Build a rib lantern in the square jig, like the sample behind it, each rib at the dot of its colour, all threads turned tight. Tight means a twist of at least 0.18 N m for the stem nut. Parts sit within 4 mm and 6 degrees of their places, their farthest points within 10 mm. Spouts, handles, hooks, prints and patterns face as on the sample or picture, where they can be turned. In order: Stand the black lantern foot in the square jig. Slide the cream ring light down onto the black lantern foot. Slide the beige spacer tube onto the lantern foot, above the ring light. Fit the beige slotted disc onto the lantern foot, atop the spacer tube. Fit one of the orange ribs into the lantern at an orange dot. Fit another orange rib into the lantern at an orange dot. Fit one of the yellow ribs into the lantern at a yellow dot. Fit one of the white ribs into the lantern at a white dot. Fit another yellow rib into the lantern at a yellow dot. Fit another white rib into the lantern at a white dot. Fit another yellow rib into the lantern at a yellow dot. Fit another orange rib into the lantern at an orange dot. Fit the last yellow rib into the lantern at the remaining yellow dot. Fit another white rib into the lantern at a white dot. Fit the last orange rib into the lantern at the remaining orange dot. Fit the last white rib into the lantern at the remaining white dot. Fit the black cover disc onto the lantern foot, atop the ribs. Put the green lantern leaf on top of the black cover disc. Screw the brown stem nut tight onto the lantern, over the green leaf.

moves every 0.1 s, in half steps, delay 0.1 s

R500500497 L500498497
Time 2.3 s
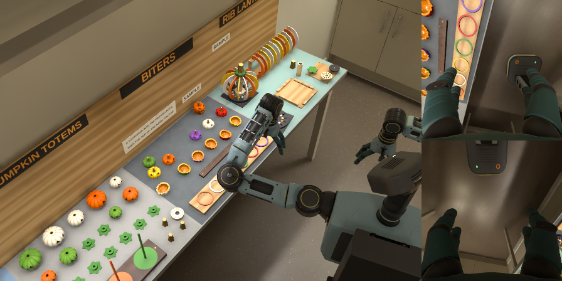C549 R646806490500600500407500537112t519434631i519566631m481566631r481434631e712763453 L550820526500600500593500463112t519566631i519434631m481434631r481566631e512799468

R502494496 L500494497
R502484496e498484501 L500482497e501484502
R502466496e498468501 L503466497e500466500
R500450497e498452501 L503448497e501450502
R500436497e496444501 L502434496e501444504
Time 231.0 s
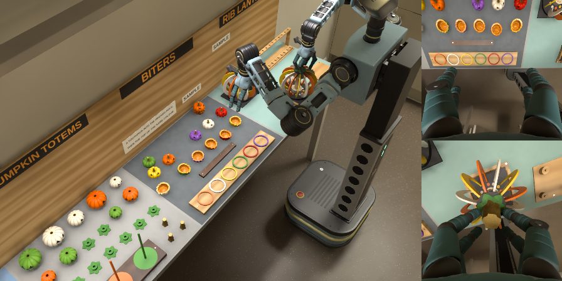C549 R608831660500600500582500557036t518474631i519526631m481526631r481474631e660762715 L529793565500600500564500576112t519566631i519434631m481434631r481566631e572771511

hold
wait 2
R503500500t500506500i500489500m500490500r500510500
R502502499
Rt500506500i500495500m500494500r500505500
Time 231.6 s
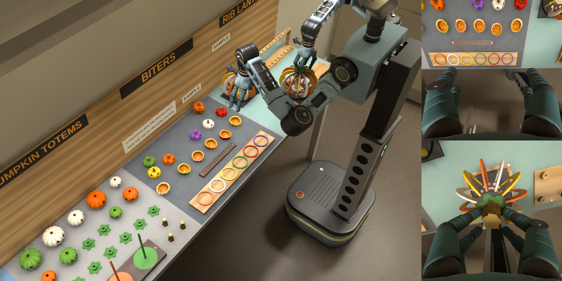C549 R608831661500600500579500561033t518475631i519524631m481524631r481476631e660762715 L529793565500600500564500576112t519566631i519434631m481434631r481566631e572771511

R500500500500504500500t500506500i500501500m500496500r500504500
R500500500500510500500t500506498i500490497m500492497r500508497
R499500498500524500500t500515494i500473489m500477490r500523490
R493500495500562500500t500522489i500462479m500468481r500532481
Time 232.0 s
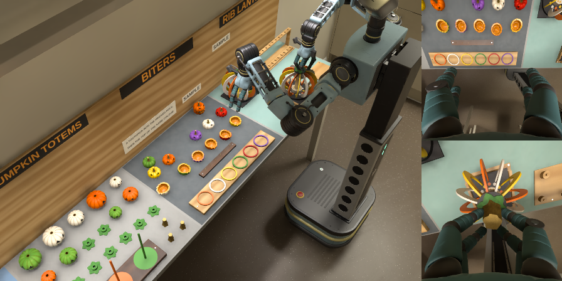C549 R608831660500600500581500559024t518481632i519521631m481516631r481484631e660762715 L529793565500600500564500576112t519566631i519434631m481434631r481566631e572771511

R488500495498604501500t500520491i500466482m500477487r500522487e488496492
R481500495501636502500t500517492i500470485m500485491r500514492
R479500500501648502500t500515493i500473487m500487493r500512493
R480500504500652500500t501515494i500474488m500488494r500511494e488494492
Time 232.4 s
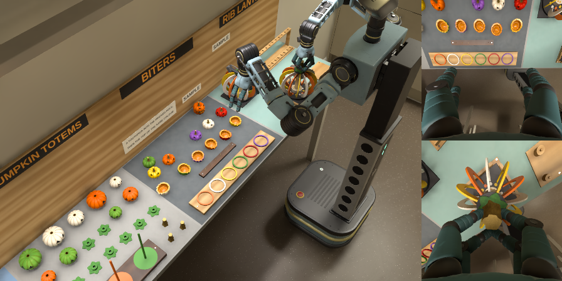C549 R606831660500600500599500515021t518482630i519519631m481505627r481495626e658762714 L529793565500600500564500576112t519566631i519434631m481434631r481566631e572772511

R481498508498648501500
R485498510500620500500t500516494i500472487m500487493r500513493
R492498509501588502500
R495498507501564502500
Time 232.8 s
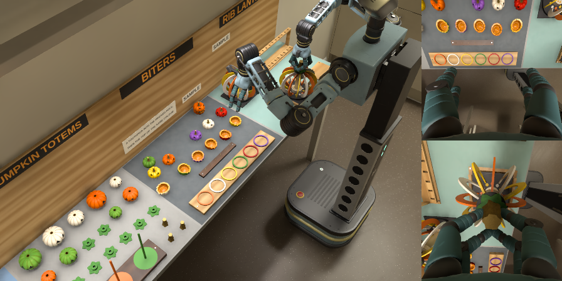C549 R602831661500600499577499436021t519481630i519519631m481506627r481495626e657761713 L529793565500600500564500576112t519566631i519434631m481434631r481566631e572772511

R498500507501554502500
R498500507500552500500
R499500508500556500500e499496498
R498498513500582500500
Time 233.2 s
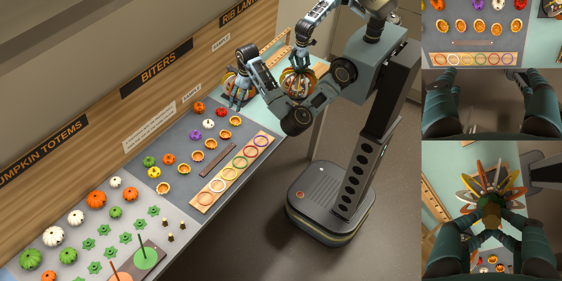C549 R601831662500600500550500414021t518481630i519519631m481506627r481495626e657761713 L529793565500600500564500576112t519566631i519434631m481434631r481566631e572772511

R500498518500614500500
R501500523500638500500e512488505
R507500523501650502500
R511498522501652502500
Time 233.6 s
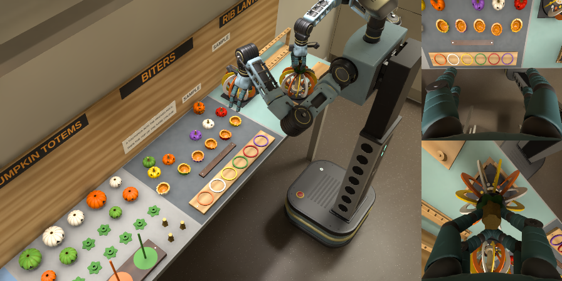C549 R601831664500600500495500400021t518481630i519519631m481506627r481495626e658761713 L529793565500600500564500576112t519566631i519434631m481434631r481566631e572772511

R517500520500652500500
R520500517500652500500e522490510
R523500512500652500500e519486507
R526500507500654500500e518484506
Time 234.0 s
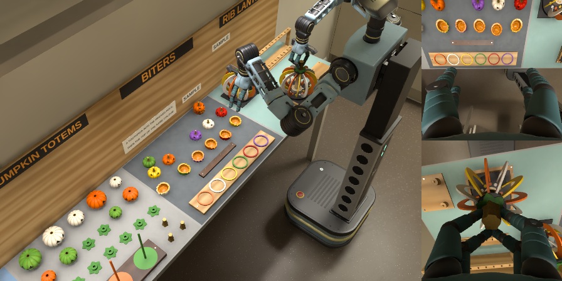C549 R603831668500600500420500440021t518481630i519518631m481506627r481495626e661759715 L529793565500600500564500576112t519566631i519434631m481434631r481566631e572772511

R527500501500654500500e514490504
R526500497500654500500e514488504
R525500492500652500500e510488502
R522500486500652500500e506486500
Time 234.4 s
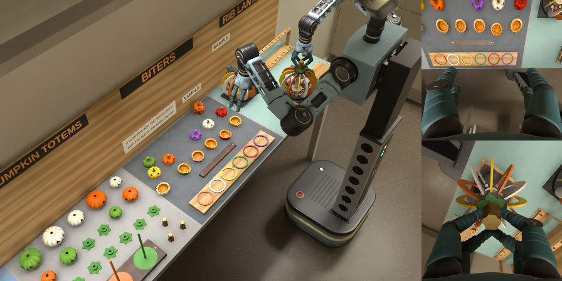C549 R606832669500600500403500524021t518481630i519518631m481506627r481495626e664757716 L529793565500600500564500576112t519566631i519434631m481434631r481566631e572772511

R519500482499652498500e497490497
R516500479499654498500e492490494
R512500477499654498500e487490490
R505500475500654500500e485484489
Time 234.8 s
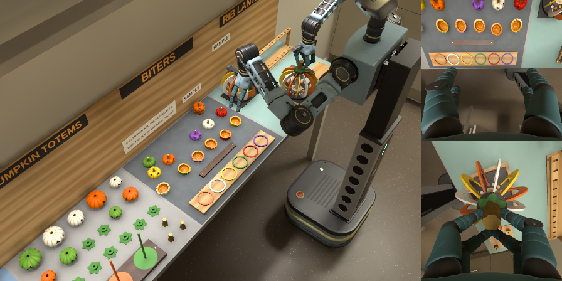C549 R610832666500600500456500590021t518481630i519519631m481506627r481495626e664754715 L529793565500600500564500576112t519566631i519434631m481434631r481566631e572771511

R501500476500644500500
R499500483500604500500
hold
R500500497500520500500
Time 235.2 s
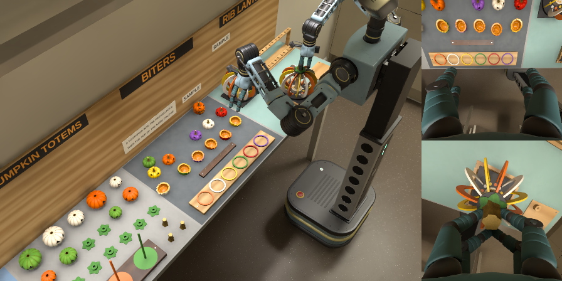C549 R610832663500600500536500593021t518481630i519519631m481506627r481495626e662752713 L529793565500600500564500576112t519566631i519434631m481434631r481566631e572772511

hold
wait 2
Rt500508498i499486495m500493497r500506497
R503500500498496501500t500499500i500499500m500499500r500499500
R504500502498482501500t500498500i500502500m500502500r500498500
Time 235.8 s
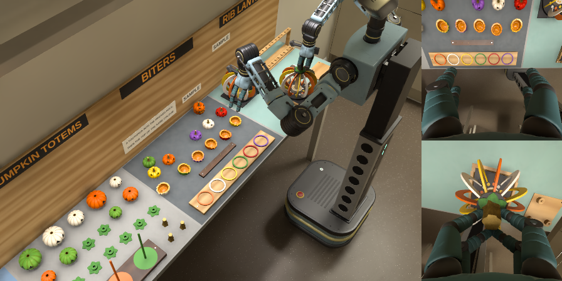C549 R610832662500600500544500590022t518481631i519519631m481506627r481494627e661752713 L529793565500600500564500576112t519566631i519434631m481434631r481566631e572772511

R505500506500462500500t500496500i500504500m500504500r500496500
R506500513500424500500t500493500i500507500m500513502r500489502
R505498519500388500500i500507500m500515503r500486503e513508510
R502498521500362500500t501498500i500503500m500514503r500487503e515510511
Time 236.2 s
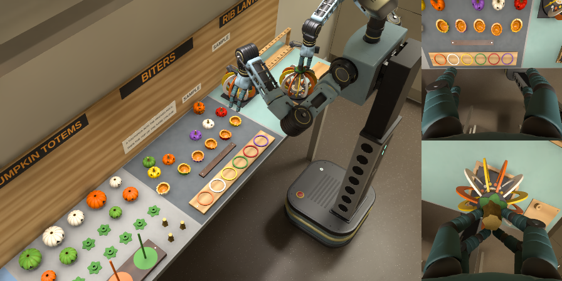C549 R610832663500600500526500597031t518476631i519523631m481511628r481489627e662753714 L529793565500600500564500576112t519566631i519434631m481434631r481566631e572772511

R498498523500352500500r500491502e513508510
R492500522500350500500m500505501r500494502e509512508
R488500520500348500500e505512506
R484500516500348500500m500502500e497514503
